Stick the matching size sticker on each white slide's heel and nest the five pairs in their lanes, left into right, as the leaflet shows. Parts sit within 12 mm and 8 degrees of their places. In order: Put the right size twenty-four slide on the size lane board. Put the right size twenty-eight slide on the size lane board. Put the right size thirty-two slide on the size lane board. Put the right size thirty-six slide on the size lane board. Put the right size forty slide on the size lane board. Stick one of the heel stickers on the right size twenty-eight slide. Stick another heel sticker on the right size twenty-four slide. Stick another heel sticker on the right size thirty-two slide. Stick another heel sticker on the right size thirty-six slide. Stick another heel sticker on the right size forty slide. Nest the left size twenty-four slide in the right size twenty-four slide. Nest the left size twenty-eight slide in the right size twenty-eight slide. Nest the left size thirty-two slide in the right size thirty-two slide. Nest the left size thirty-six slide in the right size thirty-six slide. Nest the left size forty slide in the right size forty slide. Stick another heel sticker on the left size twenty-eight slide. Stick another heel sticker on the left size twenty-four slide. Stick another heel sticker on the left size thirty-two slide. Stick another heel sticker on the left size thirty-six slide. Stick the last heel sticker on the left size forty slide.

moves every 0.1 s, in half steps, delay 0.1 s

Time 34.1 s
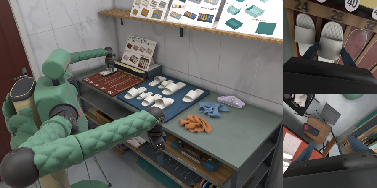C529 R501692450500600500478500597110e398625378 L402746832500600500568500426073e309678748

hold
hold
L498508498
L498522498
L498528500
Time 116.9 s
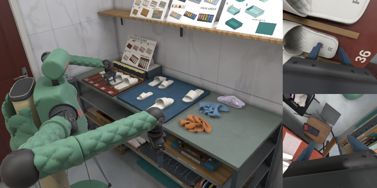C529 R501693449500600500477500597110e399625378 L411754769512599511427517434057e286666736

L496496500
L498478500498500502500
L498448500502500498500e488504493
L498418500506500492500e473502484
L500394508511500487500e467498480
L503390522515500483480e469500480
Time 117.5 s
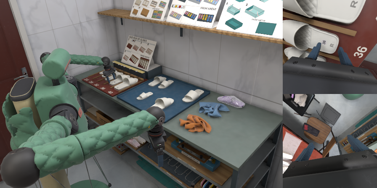C529 R501692450500600500477500597110e398625378 L411741770516598514428521434057e280666732

L510416561521500477500e475506484
L522452598526500471500e488512493
L527480618526500469500e502514502
L527492626528500470500e508518506
L523498624528500472500e510522509
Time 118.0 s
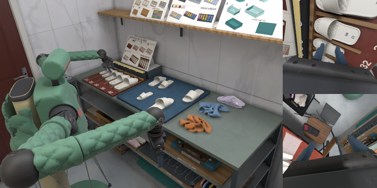C529 R501693450500600500478500597110e399625378 L416726792538586534436550442037e277669731

L523498624526500471500
L525498622526500469500
L525500618526500471500e529524520
L526506600521500477500
L528514576517500483500
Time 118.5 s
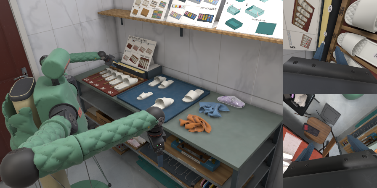C529 R501692450500600500478500597110e399625378 L422726825557565551452576456037e284674735

L525522552
L524524533504500496500
L513514515
L502502502
hold
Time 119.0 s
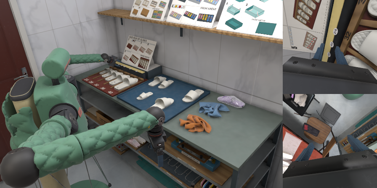C529 R502692450500600500477500597110e399625378 L428731836561558554457581461037e290675739

hold
hold
hold
L508504506
L513508511
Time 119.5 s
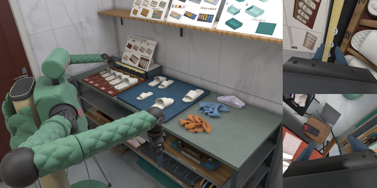C529 R501692450500600500478500597110e399625378 L428732837561558555457582461037e291675740

L513508511
L510504507502498498500
L506500504
hold
hold
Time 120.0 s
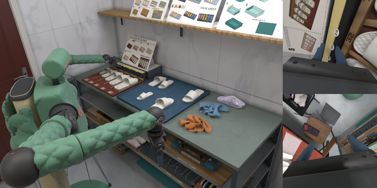C529 R501692450500600500478500597110e399625378 L431734839561557555458582461037e294676741

L498496498500500500464
hold
hold
L500494498
hold
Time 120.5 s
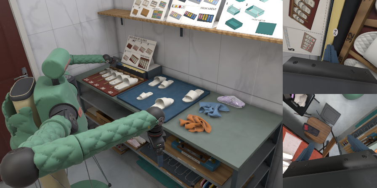C529 R501692450500600500478500597110e399625378 L431734839560557555458582461000e295676741

hold
hold
L498496498
L496494498
hold
hold
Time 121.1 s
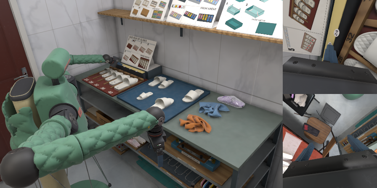C529 R501692450500600500478500597110e399625378 L431734839560557555458582461000e294676741

hold
L491468485e486504493
L482446467500500502510e469502484
L484450429496500504500e461498480
L494472391494502508500e463494480
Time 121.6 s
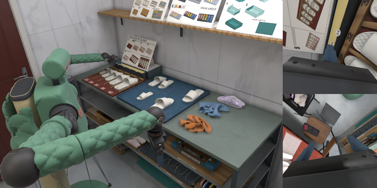C529 R501692450500600500478500597110e398625378 L429727832560559555457581460010e288676738

L500488370491500510500e463498480
L504496362491500510500e469498482
L506498362491500510500e479492487
L503500358489500509500e485496489
L505498356489502509500e487496491
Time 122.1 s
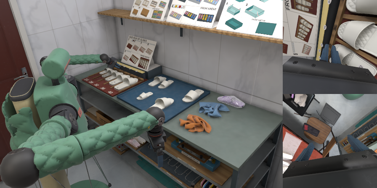C529 R501693450500600500478500597110e399625378 L430726795554568550450574454010e280675733

L502498360491502511500e492496496
L502498360491500511500e504500502
L505500358489500509500e512498507
Re506498500 L510514372489500509500e521494515
L512536393491500510500e533500522
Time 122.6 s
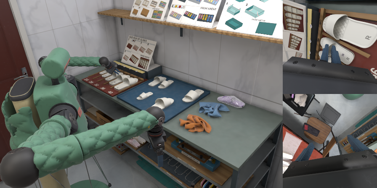C529 R501692450500600500478500597110e399625378 L431727758548576544444565448010e280673733

Re502508500 L518558439e539506522
L523572481496502502500e543496525
L518576507e535506520
L515556511500500500500
L506534506
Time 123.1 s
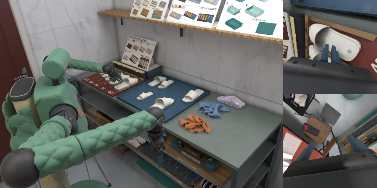C529 R502693450500600500477500597110e399625378 L436743752546579541442562447010e287674737

hold
hold
hold
L494502494491500510500
L489510489483500517500
